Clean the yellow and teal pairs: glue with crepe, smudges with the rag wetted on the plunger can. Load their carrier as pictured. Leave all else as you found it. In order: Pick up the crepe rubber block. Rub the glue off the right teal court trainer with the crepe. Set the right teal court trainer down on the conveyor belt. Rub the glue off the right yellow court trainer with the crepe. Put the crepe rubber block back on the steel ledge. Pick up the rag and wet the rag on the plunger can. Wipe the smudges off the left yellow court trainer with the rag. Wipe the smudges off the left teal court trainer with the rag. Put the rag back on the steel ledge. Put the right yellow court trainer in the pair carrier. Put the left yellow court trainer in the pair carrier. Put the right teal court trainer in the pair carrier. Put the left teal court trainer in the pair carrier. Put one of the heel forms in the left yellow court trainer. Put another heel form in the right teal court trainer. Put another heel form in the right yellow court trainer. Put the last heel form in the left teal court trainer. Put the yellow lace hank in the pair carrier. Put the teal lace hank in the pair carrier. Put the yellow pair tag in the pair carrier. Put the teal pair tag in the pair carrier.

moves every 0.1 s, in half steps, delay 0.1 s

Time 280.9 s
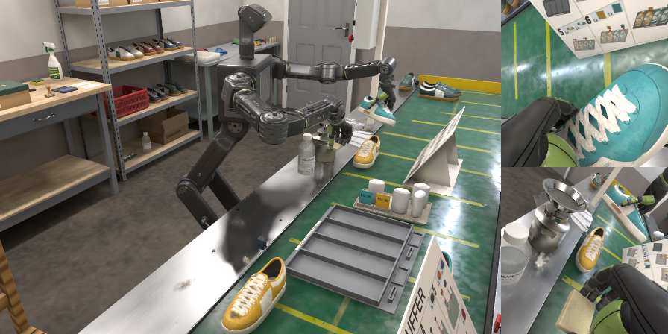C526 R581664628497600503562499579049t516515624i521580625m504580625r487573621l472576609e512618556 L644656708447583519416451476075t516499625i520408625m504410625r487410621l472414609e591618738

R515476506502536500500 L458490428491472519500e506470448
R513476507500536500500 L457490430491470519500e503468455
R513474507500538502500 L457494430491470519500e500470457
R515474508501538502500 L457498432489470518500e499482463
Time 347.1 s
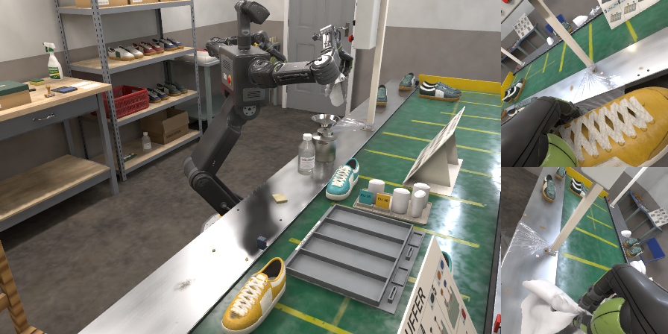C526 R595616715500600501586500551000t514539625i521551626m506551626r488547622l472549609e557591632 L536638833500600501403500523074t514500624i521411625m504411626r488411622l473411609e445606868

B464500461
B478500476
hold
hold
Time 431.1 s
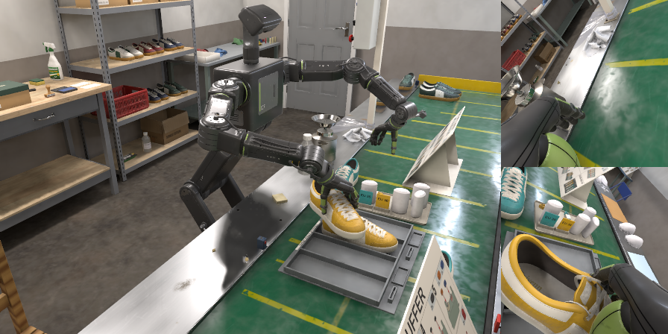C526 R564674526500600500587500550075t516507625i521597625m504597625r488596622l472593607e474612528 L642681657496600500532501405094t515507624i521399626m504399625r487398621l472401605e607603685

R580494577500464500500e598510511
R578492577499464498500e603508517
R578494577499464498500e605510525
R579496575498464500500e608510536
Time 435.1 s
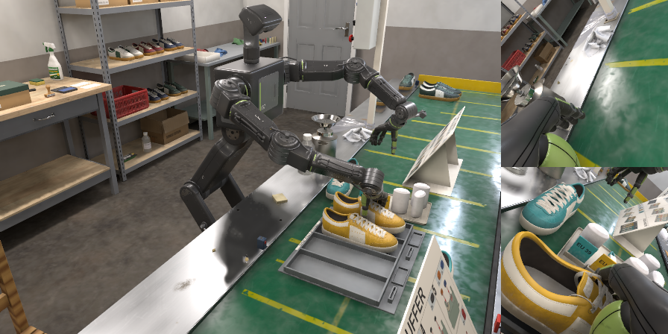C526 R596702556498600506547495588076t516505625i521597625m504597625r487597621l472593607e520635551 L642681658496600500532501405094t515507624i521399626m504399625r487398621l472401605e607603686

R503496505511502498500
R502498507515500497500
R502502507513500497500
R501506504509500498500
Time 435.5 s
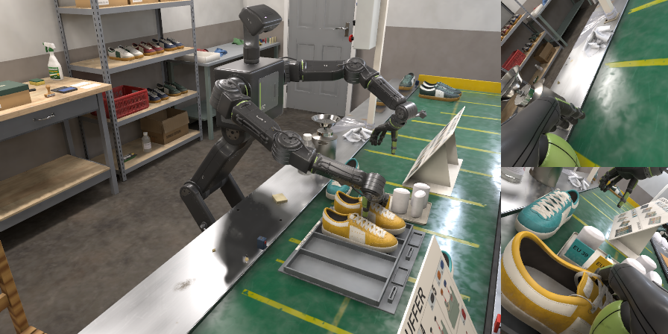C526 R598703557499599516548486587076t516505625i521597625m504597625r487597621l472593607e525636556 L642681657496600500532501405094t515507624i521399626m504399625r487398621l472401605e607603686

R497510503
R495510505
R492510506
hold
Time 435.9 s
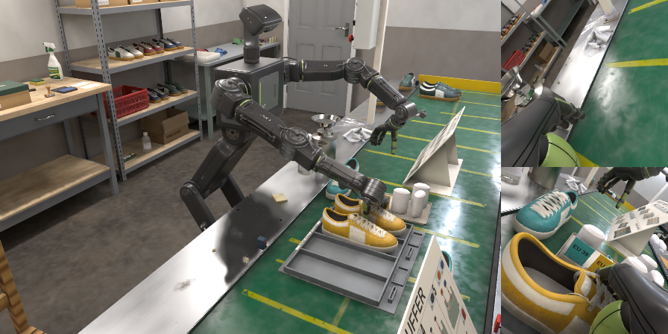C526 R598705558500598517548485587076t517505625i521597625m504597625r487596621l472593607e530635562 L642681658496600500532501405094t515507624i521399626m504399625r487398621l472401605e607602686

hold
R496496501500500500500
hold
hold
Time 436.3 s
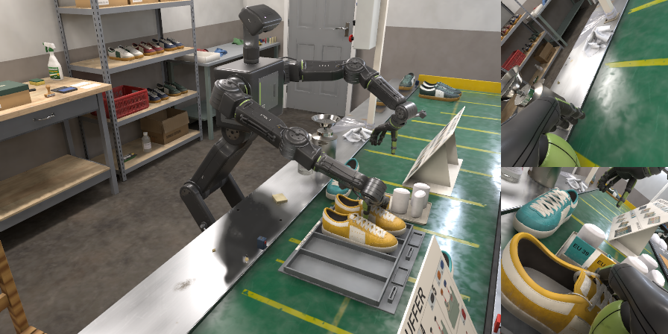C526 R599705557500599517548486587076t517505625i521597625m504597625r487596622l472593607e530635562 L642681658496600500532501405094t515507624i521399626m504399625r487398621l472401605e607603685

hold
hold
R495494503500500500500
hold
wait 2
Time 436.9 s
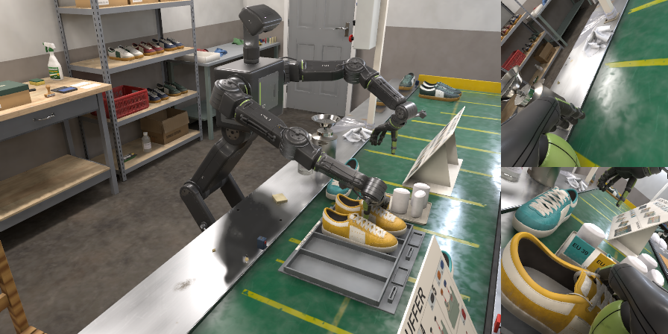C526 R599705557500599516548486587076t517505625i521597625m504597625r487596622l472593607e530635562 L642681658496600500532501405094t515507624i521399626m504399625r487398621l472401605e607603685

R495494503500500500500t500547489i499476501m500487500
hold
hold
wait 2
R491498504t499527497i500487501m501492500r501497500
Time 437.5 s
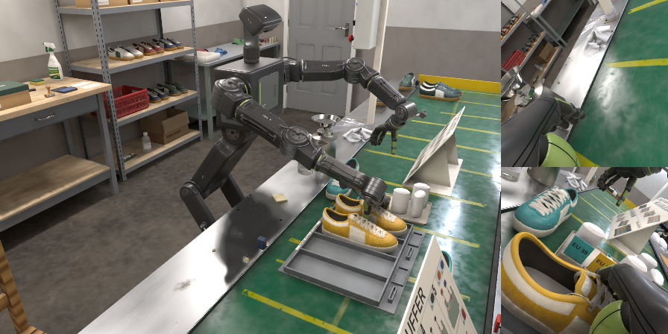C526 R599705557499599516548486587076t517505625i520597625m504597625r487596622l472593607e531635562 L642681658496600500532501405094t515507624i521399626m504399625r487398621l472401605e607603686

R488502505502500500500t500503500i500499500m500499500r500499500
R486504507504500501500t500498500i500502500m500502500r500502500l500501500
Rt501497499i500504500m500504500r500504500l501501500
Rt501490498i500507499m500509500r500507500l500506497
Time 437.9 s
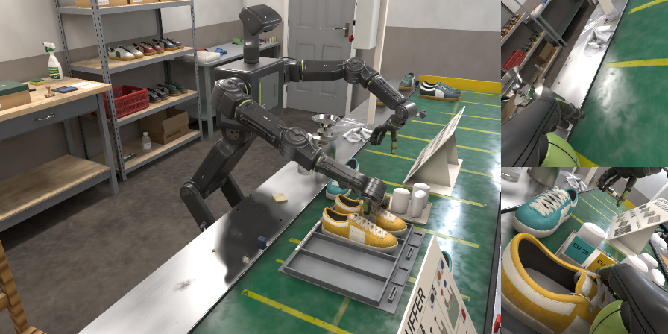C526 R598706558499598517548485587082t516502624i520600625m504598625r487598621l472594607e530636561 L642681658496600500532501405094t515507624i521399626m504399625r487398621l472401605e607603686

Rt500485498i500505499r500507500l500506497
Rt498491500m500503500r500503500
Rt498494500m500496500r500498500l499503499
Ri500499501m500493500r500494500
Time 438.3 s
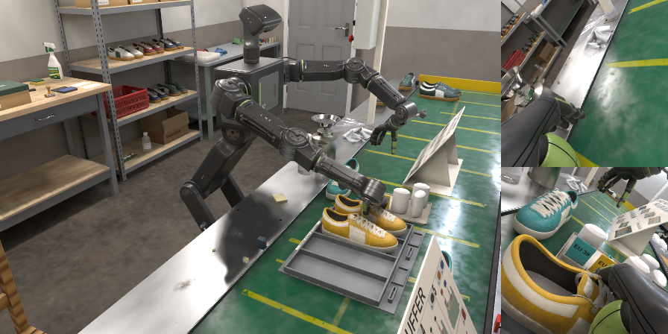C526 R598706559499598518548485587093t517497625i521606624m504606625r487604621l473598605e530636562 L642681658496600500532501405094t515507624i521399626m504399625r487398621l472401605e607603686

R493498496t497494499i500496502m500494500
Ri500492502
Ri500492501l500499500
R491496496t497493498i500493500
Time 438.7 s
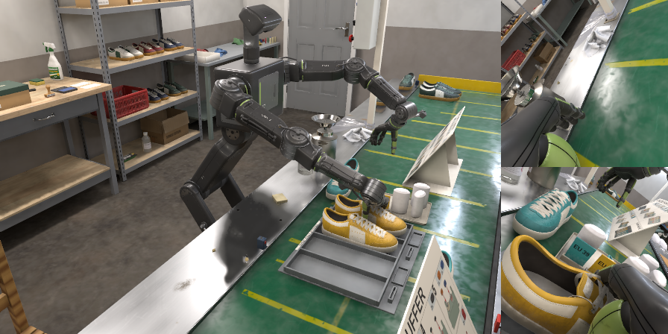C526 R598706559499598518548485586087t516498625i521601625m504599625r487599621l472599605e531636563 L642681658496600500532501405094t515507624i521399626m504399625r487398621l472401605e607603686

Rt497492498
R493486494t497491498i501498500l500499501
R495468497t497491497i501499500
R494450499t499495498l500499501
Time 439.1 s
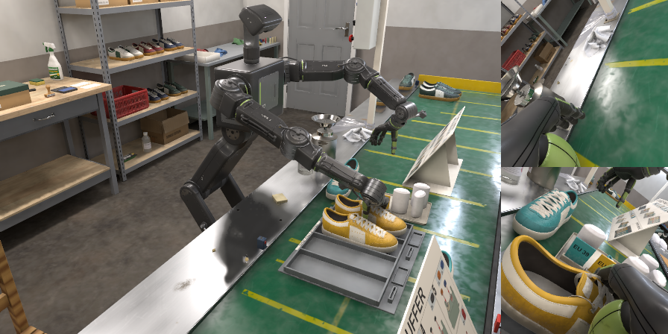C526 R598704558499598518548485586090t514492624i521597625m504599625r487599621l472598605e528635559 L642681658496600500532501405094t515507624i521399626m504399625r487398621l472401605e607603685

R491428502t501503500i500500501l500501500
R494404507500502498500t502504501i500502500
R495402519500512498500t501504501e450470445
R493422539500522500500t501502501
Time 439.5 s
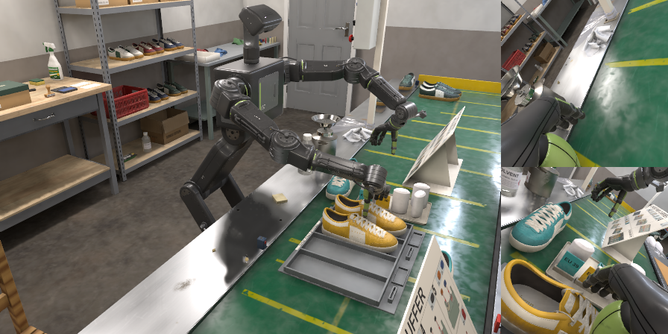C526 R598688558500599517550486586089t515494624i521597625m504599625r487599621l473597606e517631546 L642681657496600500532501405094t515507624i521399626m504399625r487398621l472401605e607603686

R489446553500530502500
R490466559498534501500
R491480562498536501500
R493490564498536501500
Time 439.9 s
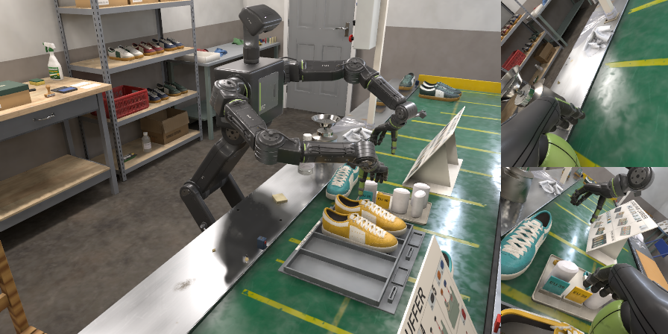C526 R597679568503599514568488572088t515495625i522598625m504599625r487599621l473597606e505628538 L642681658496600500532501405094t515507624i521399626m504399625r487398621l472401605e607603686

R493496564500538502500
R491500564500538502500
R489502563498536501500
R491502564497536503500
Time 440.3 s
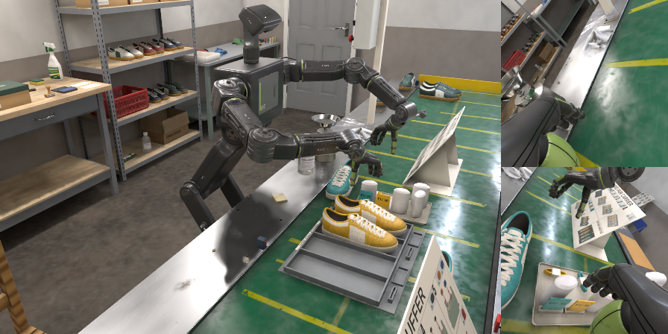C526 R595678581505599510586491551088t515495625i522598625m504599625r487599621l473597606e503624536 L642681658496600500532501405094t515507624i521399626m504399625r487398621l472401605e607603685

R491502564499538504500
R491502562499538504500
R491504562497538503500
R493502562497538503500e542520529
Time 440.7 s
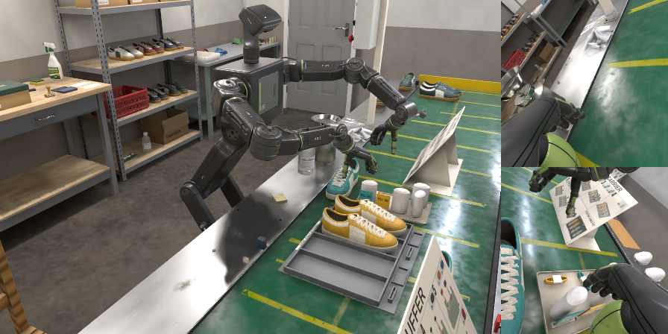C526 R594679594505600506596493526088t515495625i522598625m504599625r487599621l473597606e508626539 L642681658496600500532501405094t515507624i521399626m504399625r487398621l472401605e607603685

R494502560499538504500
R494502558499538506500
R494502560497538505500
R494502560497538503500
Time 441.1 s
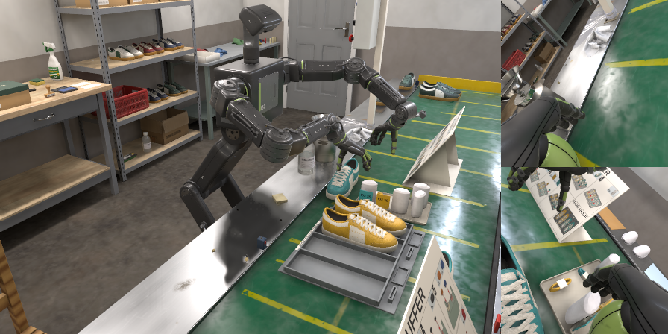C526 R593680607504600504600496497088t515495625i522598625m504599625r487599621l473597606e519631548 L642681658496600500532501405094t515507624i521399626m504399625r487398621l472401605e607603685

R492504560499538504500
R492504560499536506500
R494502558499536506500
R494504558499536506500e550512574
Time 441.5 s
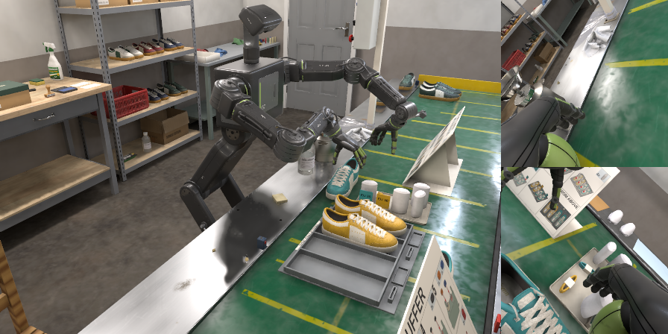C526 R592681620502600502595499470088t515495625i522598625m504599625r487599621l473597606e530636561 L642681658496600500532501405094t515507624i521399626m504399625r487398621l472401605e607603685

R494502552499534504500
R494500542499526504500
R493500527500518502500
R495500511
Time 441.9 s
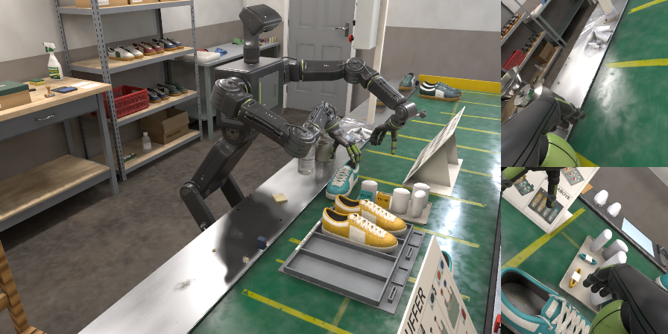C526 R591681631499600501586501449088t515495625i522598625m504599625r487599621l473597606e536638574 L642681658496600500532501405094t515507624i521399626m504399625r487398621l472401605e607603685

R497498503500502500500
hold
hold
hold
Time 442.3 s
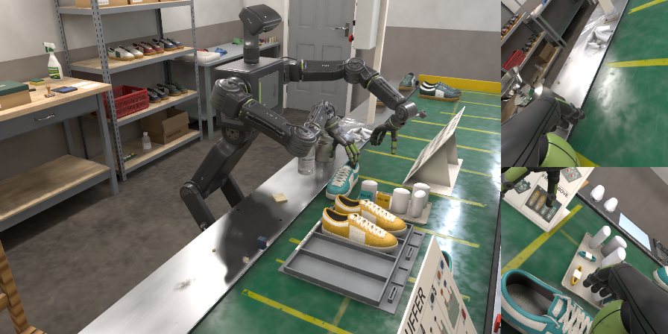C526 R591681631499600501585501447088t515495625i522598625m504599625r487599621l473597606e537639574 L642681658496600500532501405094t515507624i521399626m504399625r487398621l472401605e607603685

hold
R497498495
R495500495
hold
hold
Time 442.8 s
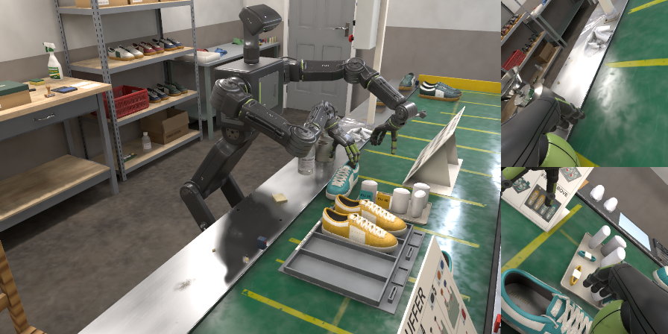C526 R591682631499600501585501447088t515495625i522598625m504599625r487599621l473597606e536639574 L642681658496600500532501405094t515507624i521399626m504399625r487398621l472401605e607603685

hold
R503518497t500493498i499505500m500508500r500508500l499507496
R507538496498498500500
R505554495t500494499i500506499
R501558496e489522502
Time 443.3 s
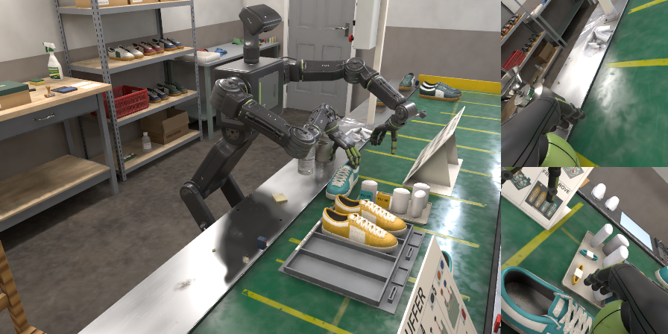C526 R592687630499600500585501448096t515489623i521604625m503606625r487606622l472601604e535642574 L642681658496600500532501405094t515507624i521399626m504399625r487398621l472401605e607603685

R499562496500500498500e489522503
R498562500e488524505
R498554500
R498542500
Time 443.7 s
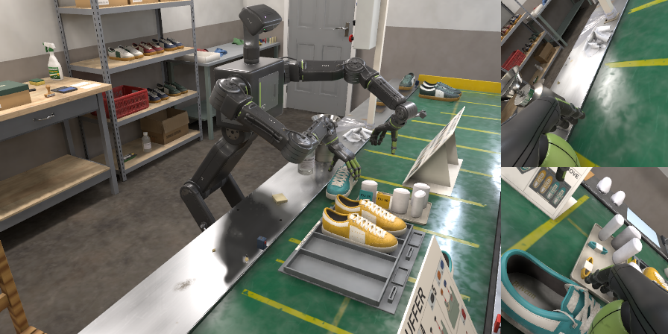C526 R592701630500600500586500448096t515488623i521606624m503607625r487607622l472601604e533647575 L642681658496600500532501405094t515507624i521399626m504399625r487398621l472401605e607603685

R498522500
R496506501
hold
hold
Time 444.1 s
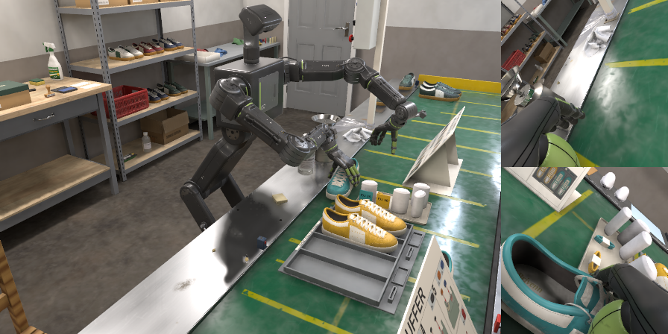C526 R592705630500600500586500448096t515488623i521606624m503607625r487607622l472601604e532648576 L642681658496600500532501405094t515507624i521399626m504399625r487398621l472401605e607603685

Rt500505501i500495501m501494500r500495500l500495503
hold
Rt500508501i500493501m500494500r500495500
Rt500507500i500494500m500494500r500495500l500497501
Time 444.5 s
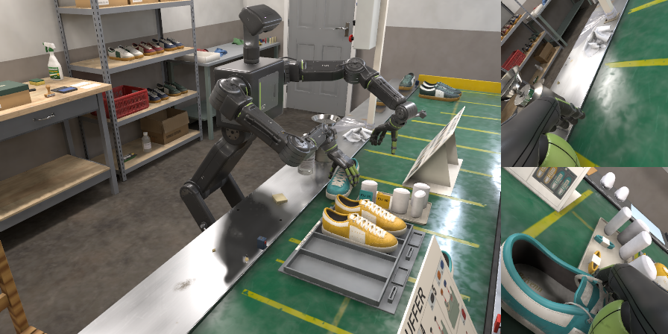C526 R592705630500600500586500448091t515494624i521600625m504601625r487602622l472596606e532648576 L642681658496600500532501405094t515507624i521399626m504399625r487398621l472401605e607603685

Rt500506500i500495500m500494500r500495500
Rt500505500i500496500m500494500r500495500l500497501
Rt500506500i500495500m500494500r500495500l500489502
R498498500t500501500i500495500m500499500r500495500l500489502
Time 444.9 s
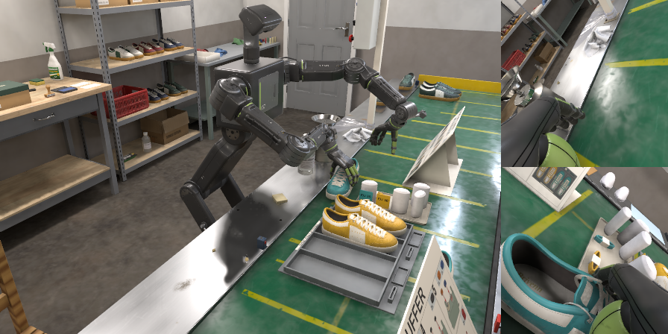C526 R592705630500600500586500448080t515499624i521594625m504595625r487596621l473591608e532648576 L642681658496600500532501405094t515507624i521399626m504399625r487398621l472401605e607603685

Rt500518501i500493501m500496501r500498500l500501500
Rt501538498i499486501m500493500r500496500l501504500
Rt502552492i499478500m500488500r501495500
Rt502549492m500487499r501493501l500499501
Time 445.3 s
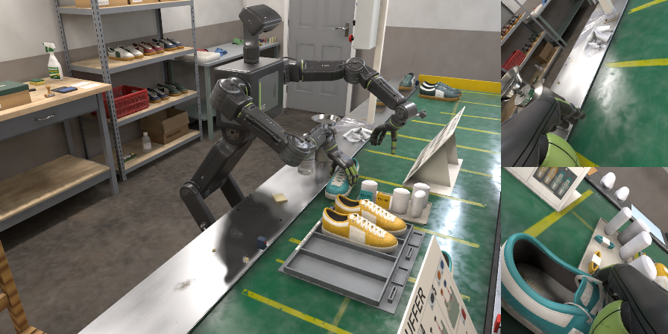C526 R592705630500600500586500448077t516502625i521593626m504594625r487595621l473593608e532648576 L642681658496600500532501405094t515507624i521399626m504399625r487398621l472401605e607603685

Ri500476499m500486499
Rt502547491
Rr501494500l500498501
R500494498
R500470498
R499440498
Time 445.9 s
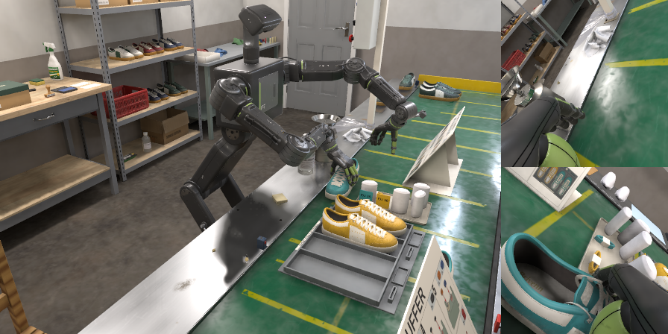C526 R592705630500600500586500448076t516502625i521593625m504594625r487595621l473591609e532648576 L642681658496600500532501405094t515507624i521399626m504399625r487398621l472401605e607603685

R497410497e518460486
R491394494500498500500e517452479
R479396474500492500500e502454459
R467412451500486500500t499547491r500493501e481458436
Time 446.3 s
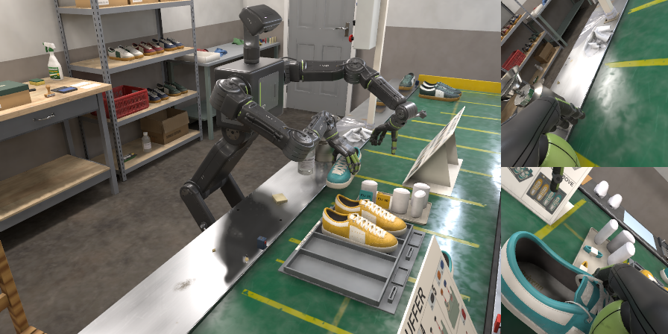C526 R591686629500600500586500449076t517502625i521593625m504594625r488595621l473591609e534639570 L642681658496600500532501405094t515507624i521399626m504399625r487398621l472401605e607603685

R454436427500480500500e457464414
R445456415500476500500e435470402
R440470407498476500500e415474399
R440476407498476500500e402470404
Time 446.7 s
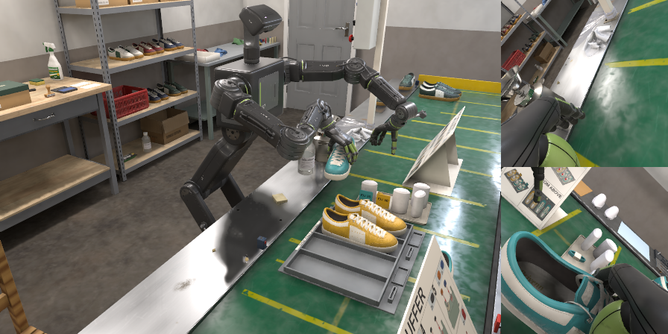C526 R582674613500600500593500463076t516502625i521593625m504594625r487595622l472591609e521632550 L642681658496600500532501405094t515507624i521399626m504399625r487398621l472401605e607603685

R440480407500474500500e387470413
R440482409500474500500e375470422
R440482409500474500500e368464435
R440484409500476500500t498547491i500475499m501486499r501494500l501498500e362460448
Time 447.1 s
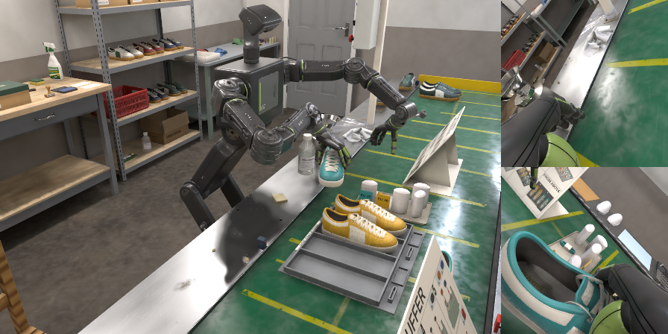C526 R569671593500600500598500481076t516502625i521593625m504594625r487595622l472591609e495625533 L642681658496600500532501405094t515507624i521399626m504399625r487398621l472401605e607603685

R438486409500476498500e356462465
R435488410500474498500e356460482
R433490412500474500500e363458496
R432492414498474500500e374460509
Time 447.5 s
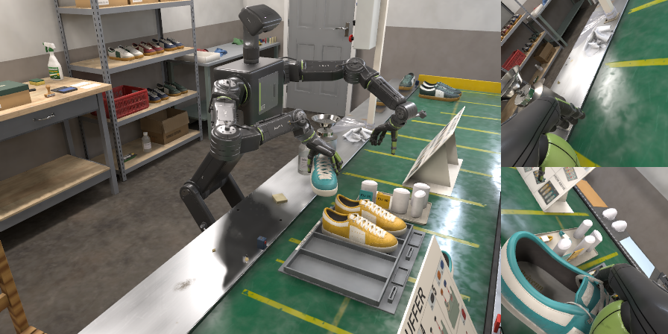C526 R556669573500600500600500501076t516502625i521593625m504594625r488594622l473590609e464617528 L642681657496600500532501405094t515507624i521399626m504399625r487398621l472401605e607603685

R432496416499474498500e384464519
R430498415499474498500
R427502419498472500500
R426506422498472500500
